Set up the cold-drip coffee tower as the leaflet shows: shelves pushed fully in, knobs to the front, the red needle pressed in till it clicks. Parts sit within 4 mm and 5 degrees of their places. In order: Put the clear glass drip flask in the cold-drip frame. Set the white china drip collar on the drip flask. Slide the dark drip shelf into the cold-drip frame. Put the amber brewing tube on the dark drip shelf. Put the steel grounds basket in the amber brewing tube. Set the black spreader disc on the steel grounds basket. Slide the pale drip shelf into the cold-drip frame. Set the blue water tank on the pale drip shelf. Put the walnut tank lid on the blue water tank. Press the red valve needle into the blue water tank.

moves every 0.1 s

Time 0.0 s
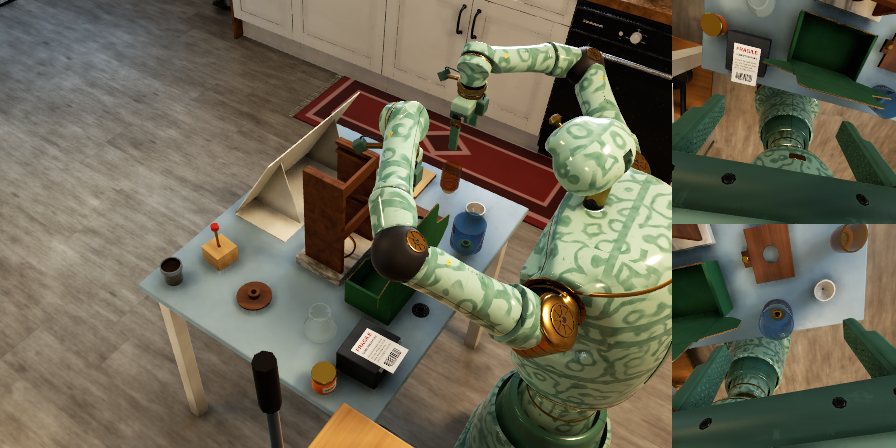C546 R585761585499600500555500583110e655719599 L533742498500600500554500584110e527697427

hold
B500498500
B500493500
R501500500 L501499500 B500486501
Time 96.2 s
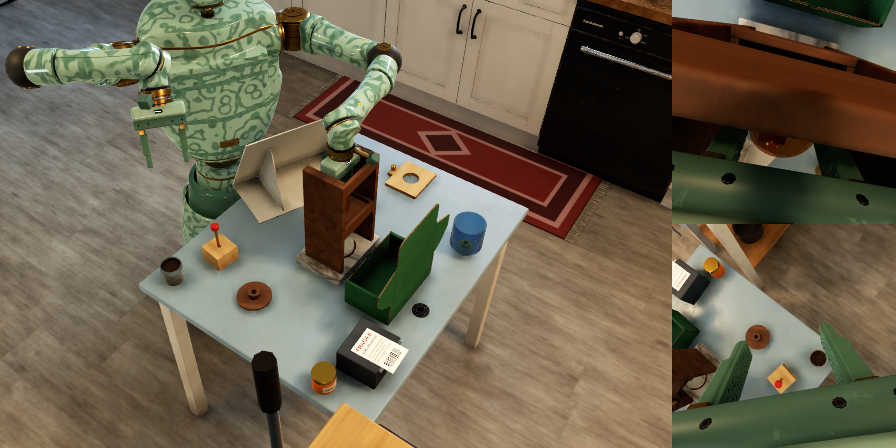C546 R411738530514584447403501476067e333703570 L507792563500600500442500418057e536735629

L500500501
hold
L500500501500500500514
hold
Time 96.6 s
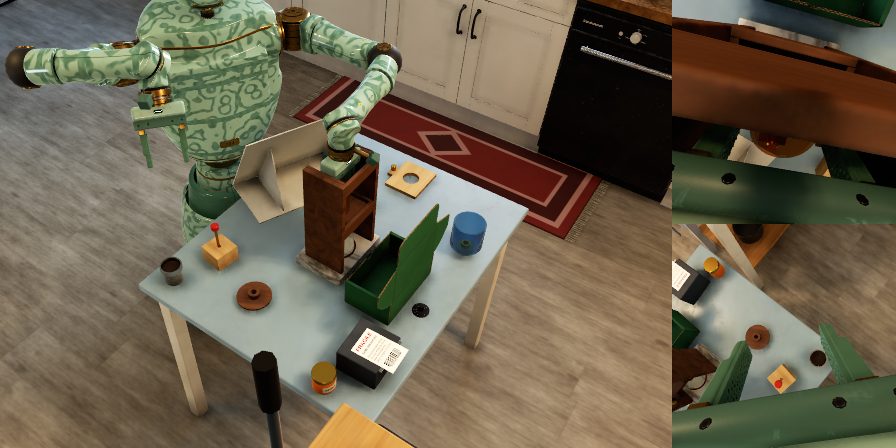C546 R411738530514584447403501476067e333703570 L507792563500600500442500419071e536735629

hold
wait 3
R498507501501500500520 L500492500
R496517502503500501500 L500484500
R494531504506500501500 L499475500
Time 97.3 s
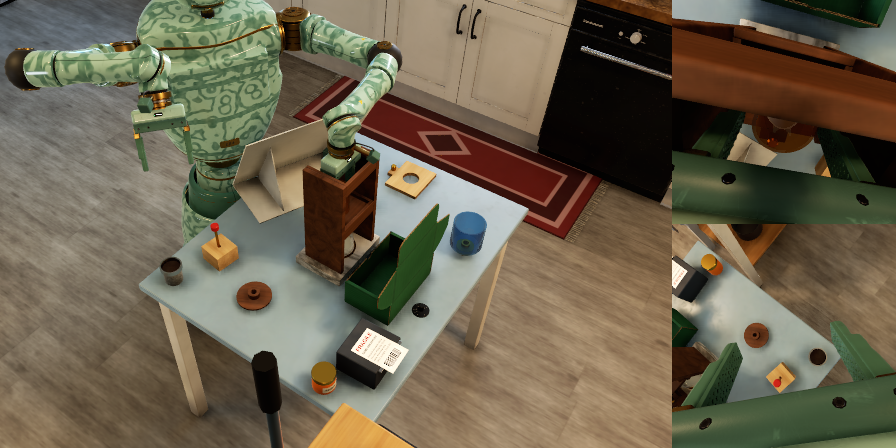C546 R410741530513585449403500476087e332704570 L508789563500600500442500419071e536733629

R492542505508501502500 L499469501
R491549505509501503500 L500463501
R491552506510501503500 L500458501
R490553506510500502500 L500455501
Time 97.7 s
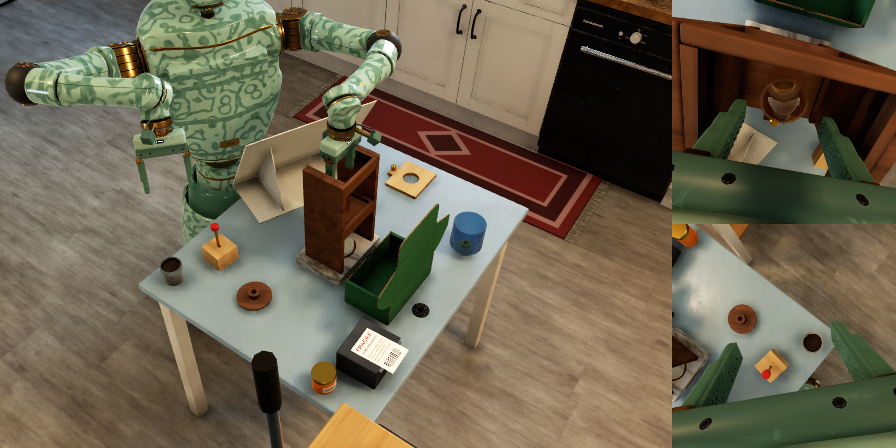C546 R407761532509591460403500477087e331712567 L507774563500600500442500418071e535725630

R489553506510500502500 L500456502
R490552506510500502500 L503463509
R490552507511501503500 L508472518
R491552507510501503500 L514484533
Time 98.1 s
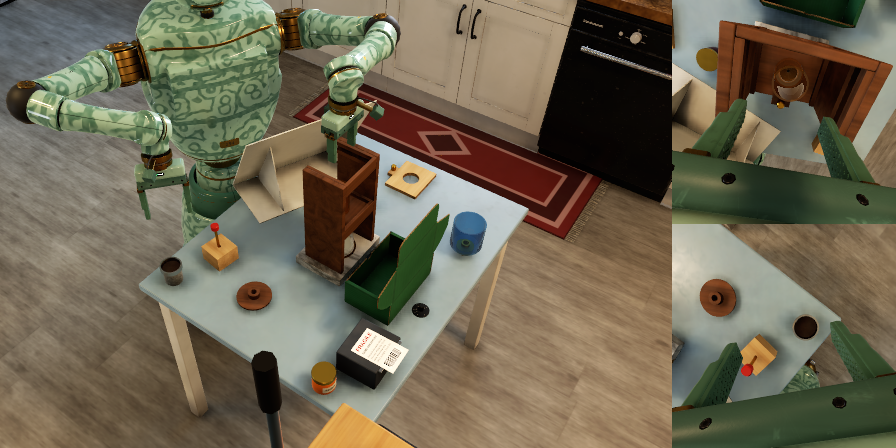C546 R403783534506596474403500478087e329722564 L509759567500600500442500418071e534715633

R491552506510501502500 L519494544e525502539
R491552506510500502500 L522500550
R491551506510500502500 L522501550
R491549506509500502500 L521501550
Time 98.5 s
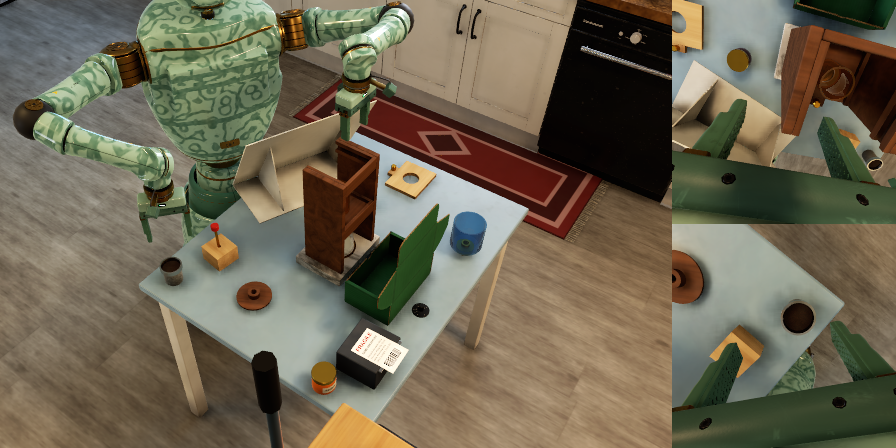C546 R399806536503599489402500478087e330733561 L518757586500600499442499418071e545717651

R491545506509501502500 L521503551
R493534505507501502500 L521505551
R496522503504500501500 L521506550
R498511502 L520506548
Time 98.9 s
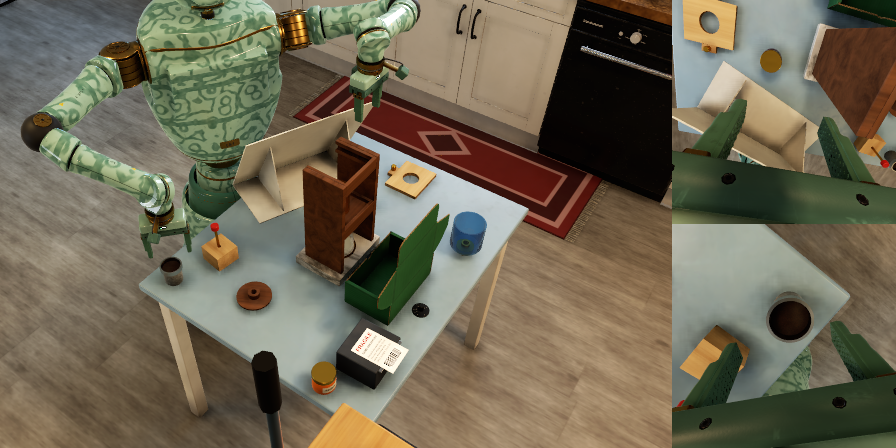C546 R396821538500600500402500479087e332740560 L526759607500600499442499418071e551722672

R499503501500500500500 L519506543
L514505533
L509504523
L505503512
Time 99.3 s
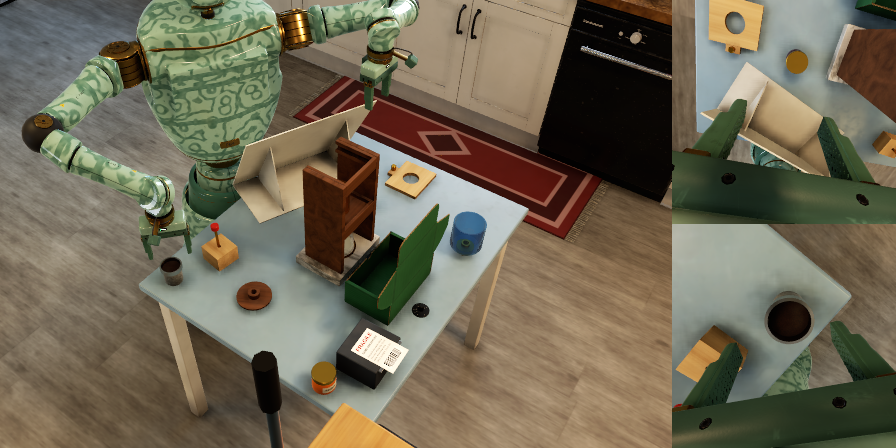C546 R396822538500600500402500479087e332741560 L532761621499600499442499419071e552728687

hold
hold
hold
R498507499
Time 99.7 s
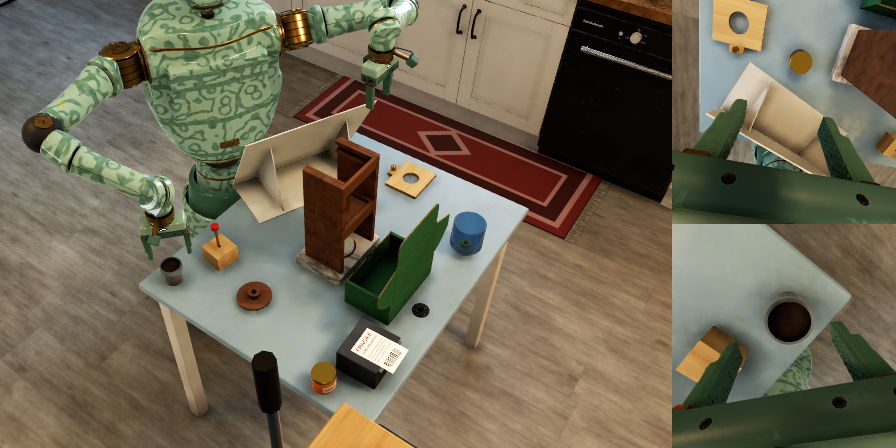C546 R396822538500600500402500479087e332741560 L533761622499600500442500419071e552728688

R497515498
R496521498501500500500
R496522498
R498520499
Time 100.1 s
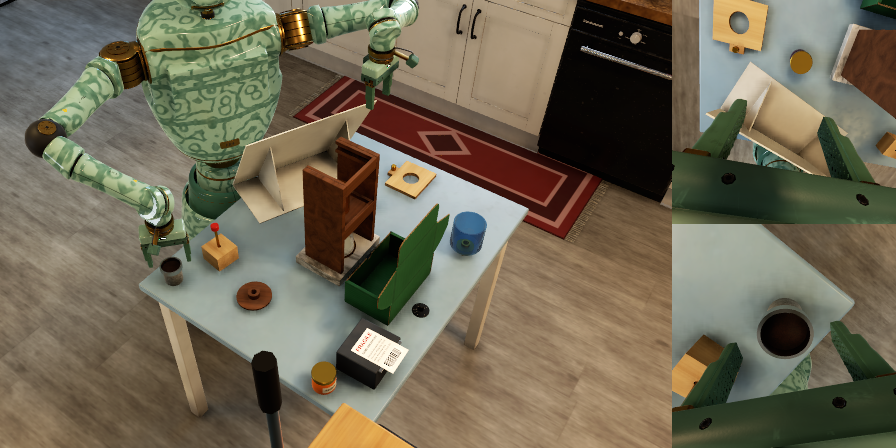C546 R395830537500600501402500479087e333745560 L533762622499600500442500418071e552728688

R499516500
R500509501
hold
hold
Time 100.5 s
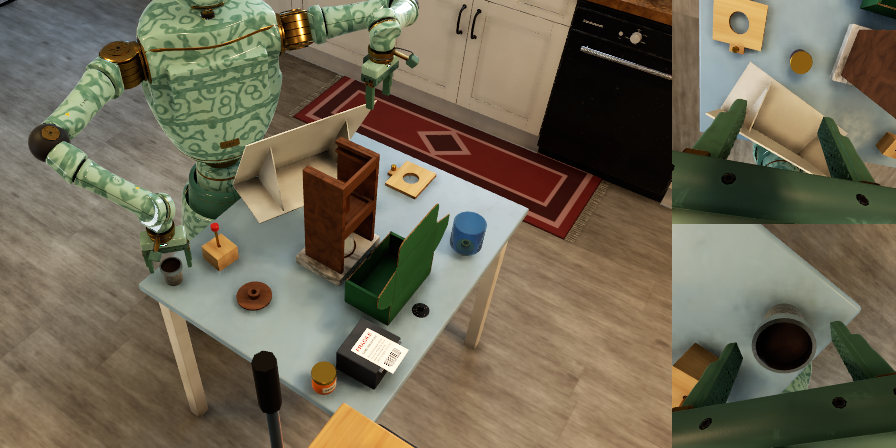C546 R394835537500600501402500479087e334747560 L533761622499600500442500419071e552728688

R500499500500500500460
R500499500500500500460
R500499500500500500460
R500499500500500500460
